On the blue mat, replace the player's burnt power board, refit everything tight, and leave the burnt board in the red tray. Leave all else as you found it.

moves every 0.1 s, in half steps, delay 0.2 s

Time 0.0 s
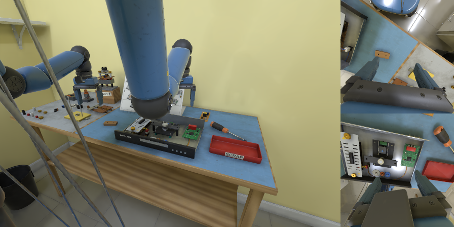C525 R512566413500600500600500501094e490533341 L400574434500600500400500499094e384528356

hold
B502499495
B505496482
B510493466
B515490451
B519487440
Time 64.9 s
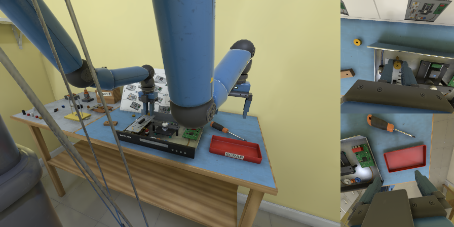C525 R560566390500600500593500464094e513533330 L471595448500600500592500460025e424526385

L500500500500492500489
L500500500500486500500
L500498500500478500500
L500498500500466500500
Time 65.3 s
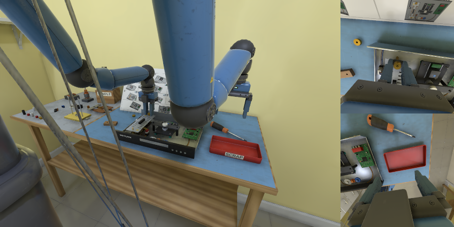C525 R560566390500600500593500464094e513533330 L471595448500600500594500465025e424526385

L500500500500434500500
L498500500500402500500
L500500500500390500500
L500500500500386500495
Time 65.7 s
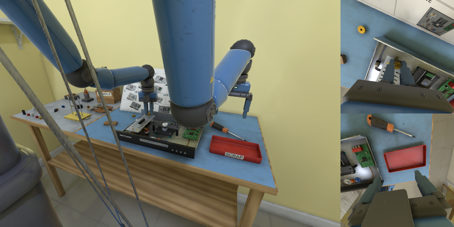C525 R560566390500600500593500464094e513533330 L471595448500600500599500512019e424526385

L500500500500386500500
L500500500500386500500
L500500500500384500500
L500500500500384500500
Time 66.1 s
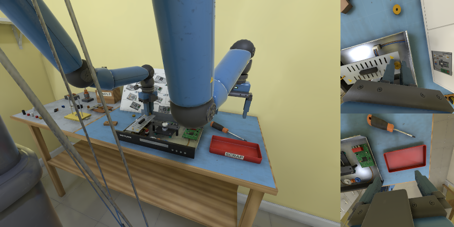C525 R560566390500600500593500464094e513533330 L471595448500600500556500583019e424526385

L500500500500386500500
L500500500500386500500
L500500500500386500500
L500500500500386500500
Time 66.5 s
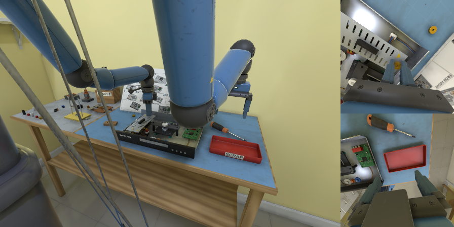C525 R560566390500600500593500464094e513533330 L471595448500600500472500596019e424526385

L500500500500384500500
L500500500500384500500
L500500500500386500500
L500500500500386500500
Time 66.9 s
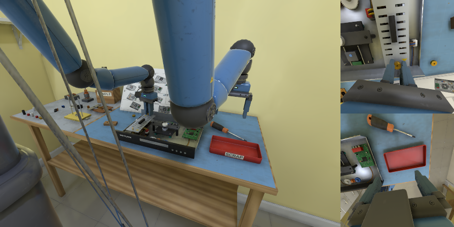C525 R560566390500600500593500464094e513533330 L471595448500600500409500541019e424526385

L500500500500386500500
L500500502500386500500
L500500502500384500500
L500500502500384500500
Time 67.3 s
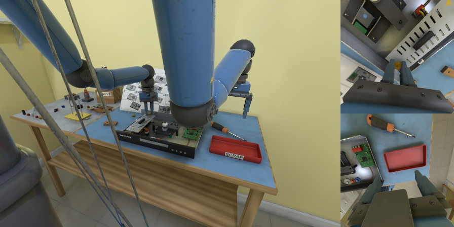C525 R560566390500600500593500464094e513533330 L471595448500600500405500467019e424526385

L500500500500386500500
L498500500500386500500
L498500500500384500500
L498502500500384500500
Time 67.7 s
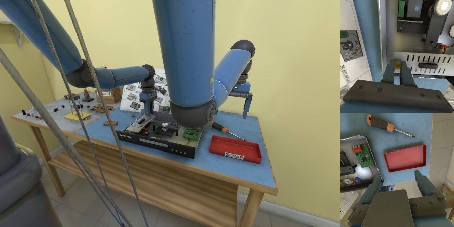C525 R560566390500600500593500464094e513533330 L472595448500600500464500407019e424526385

L498502500500386500500
L498502500500394500500
L498502500500434500500
L498502500500476500500
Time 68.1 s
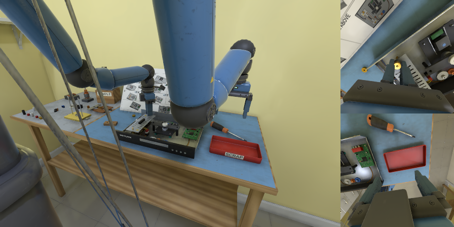C525 R560566390500600500593500464094e513533330 L472595448500600500547500412019e424526385

hold
hold
L498502500500508500510
L498502500500524500507
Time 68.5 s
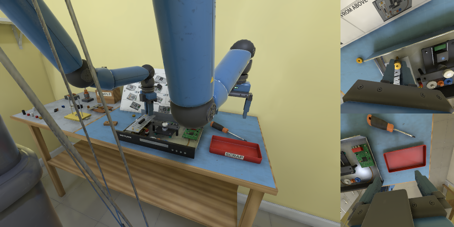C525 R560566390500600500593500464094e513533330 L472595448500600500564500423019e424526385

L498502500500562500500
L498502500500598500500
L500500500500614500500
L500498500500616500500
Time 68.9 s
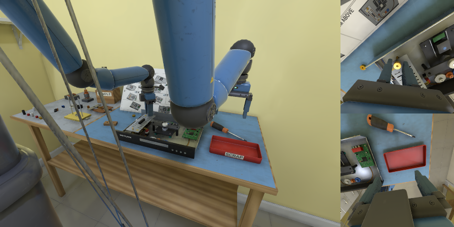C525 R560566390500600500593500464094e513533330 L471595448500600500526500403026e424526385

L502498500500616500500
L500498500500618500500
L500498500500618500500
L500500500500616500500
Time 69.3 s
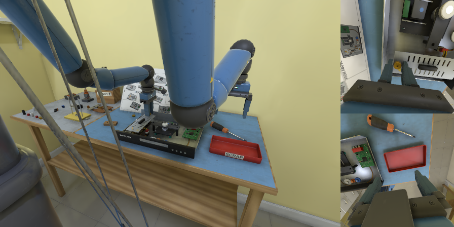C525 R560566390500600500593500464094e513533330 L471595448500600500442500419026e424526385

L500500500500616500500
L500500498500616500500
L500500498500616500500
L500500500500616500500
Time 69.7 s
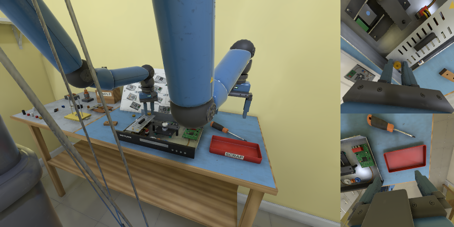C525 R560566390500600500593500464094e513533330 L471595448500600500402500482026e424526385

L500498500500618500500
L500498500500618500500
L500500500500616500500
L498500500500616500500
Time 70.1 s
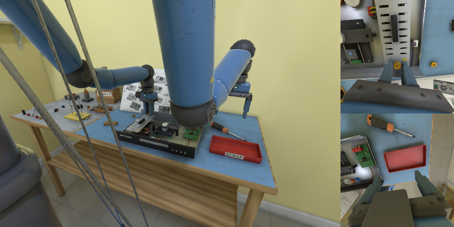C525 R560566390500600500593500464094e513533330 L472595448501600500424500565026e424526385

L498500500500616500500
L500500500500618500500
L500498500502618500500
L500498498502616500500
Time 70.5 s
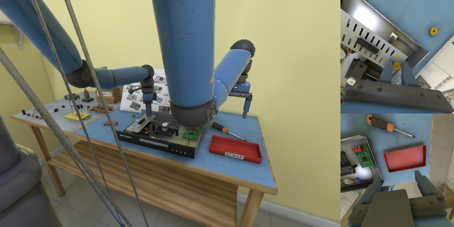C525 R560566390500600500593500464094e513533330 L471595448500600499502501600026e424526385

L500500498500616500500
L500500500500616500500
L500500500500616500500
L500500500500618500500
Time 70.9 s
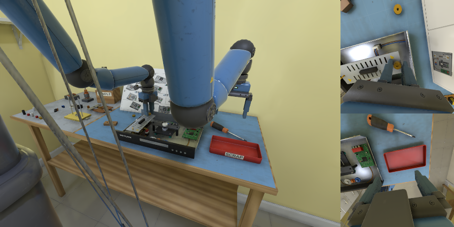C525 R560566390500600500593500464094e513533330 L471595448500600500578500562026e424526385

L500498500500618500500
L500498500500608500500
L500500500500568500500
hold
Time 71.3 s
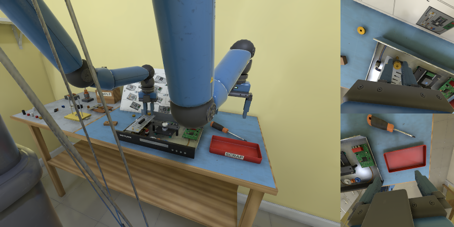C525 R560566390500600500593500464094e513533330 L471595448500600500598500479026e424526385

hold
L500498500500500500500
hold
L500498500500498500489
L500500500500494500500
L500500500500488500500
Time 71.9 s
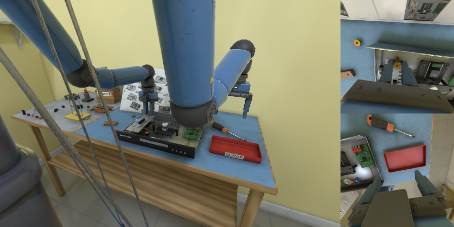C525 R560566390500600500593500464094e513533330 L471595448500600500592500460026e424526385

L498500500500478500500
L498498500500466500500
L498500500500434500500
L500500500500402500500
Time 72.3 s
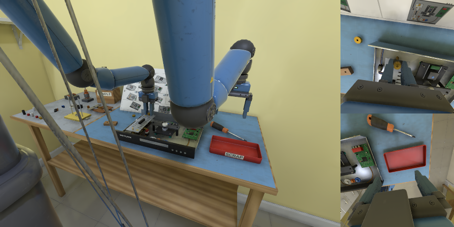C525 R560566390500600500593500464094e513533330 L471595448500600499595500469019e424526385

L500500500502386500495
L500500500500384500500
L500500500500384500500
L500500500500384500500
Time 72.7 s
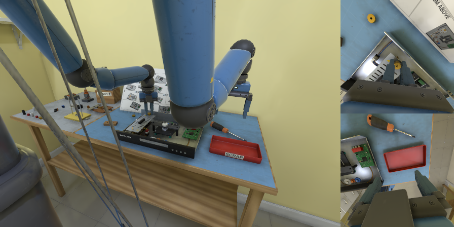C525 R560566390500600500593500464094e513533330 L471595448500600500590500544019e424526385

L500500500500384500500
L500500500500384500500
L500500500500384500500
L500500500500382500500
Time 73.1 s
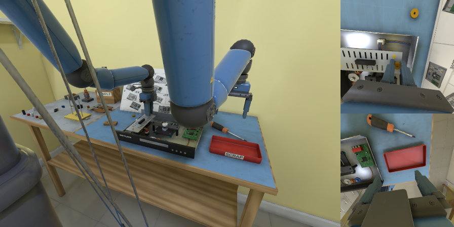C525 R560566390500600500593500464094e513533330 L471595448500600500524500597019e424526385

L500500500500384500500
L500500500500384500500
L500500500500384500500
L500500500500382500500
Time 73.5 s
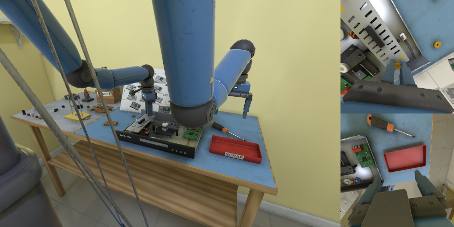C525 R560566390500600500593500464094e513533330 L471595448500600500449500586019e424526385

L500500500500384500500
L500500500500384500500
L500500500500384500500
L500500500500384500500
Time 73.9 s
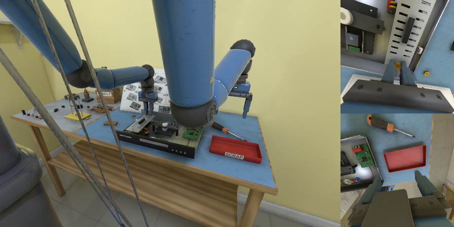C525 R560566390500600500593500464094e513533330 L471595448500600500401500516019e424526385

L500500500500384500500
L500498500500392500500
L498496500500432500500
L500494500500476500500
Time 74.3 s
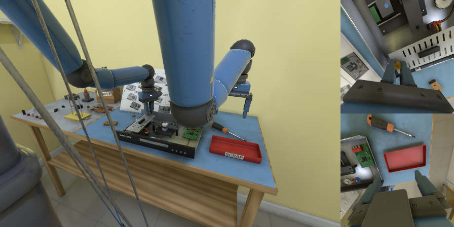C525 R560566390500600500593500464094e513533330 L472595448500600500432500427019e424526385

L500496500
hold
hold
L495484503
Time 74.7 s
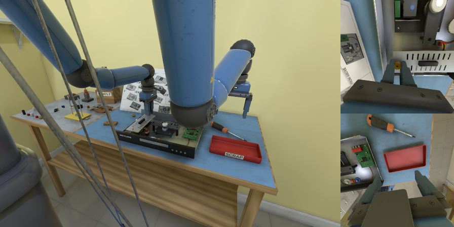C525 R560566390500600500593500464094e513533330 L471594448500600500448500415019e424526385

L488470508500504500500
L462460522502512500500
R498498500 L436462539500520500500
L412482554500526500500
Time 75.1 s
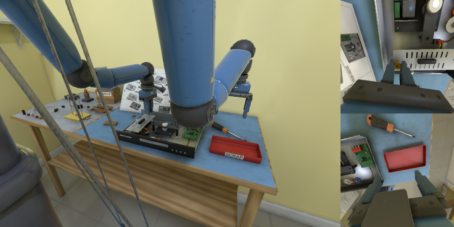C525 R561566390500600500593500464094e513533330 L471591449500600500447500415019e423526385

L398504561500530500500
L396526563500530500500
L400540562500528500500
L413556552502526502500
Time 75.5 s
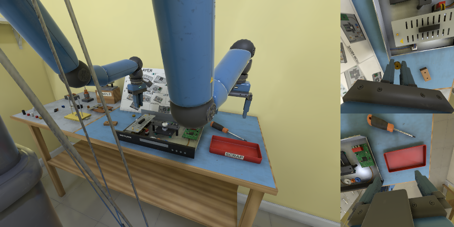C525 R560566390500600500593500464094e513533330 L452587459500600500432500427019e417527388

L429566542502524502500
L455566527502516500500
L479556514502508500500
L495538503
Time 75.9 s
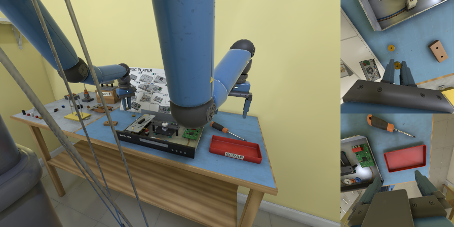C525 R560566390500600500593500464094e513533330 L432601472500600500418500443019e412523398

L500518500
hold
L500502500
hold
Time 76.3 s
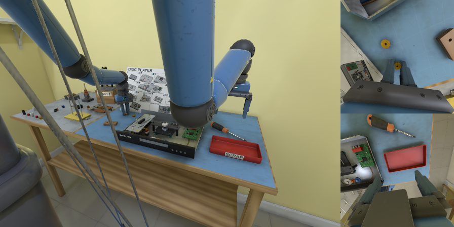C525 R560566390500600500593500464094e513533330 L430608473500600500417500445019e412522400

hold
L500502500500500500511
hold
hold
hold
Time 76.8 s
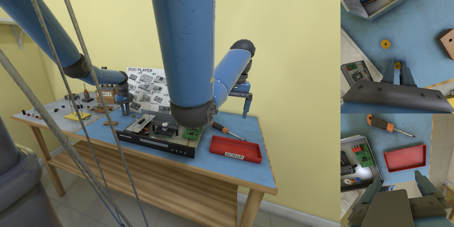C525 R560566390500600500593500464094e513533330 L430608473500600500417500445019e412522400

hold
hold
L500496500
L500488498
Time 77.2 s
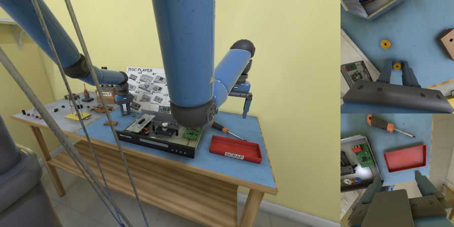C525 R560566390500600500593500464094e513533330 L430608473500600500417500445030e412522400

L503476497500502500500
L508458490500508500500
L515444477500514500500
L532442456500528500500
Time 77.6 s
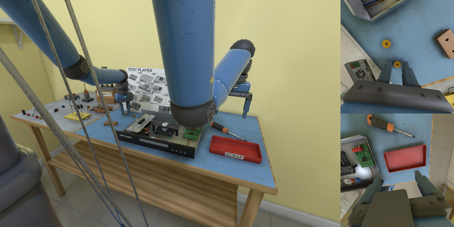C525 R560566390500600500593500464094e513533330 L431604472500600500416500446030e412522399

L550448433498540500500
L561458417498548500500
L567466410500552500500
L569474409500554500500
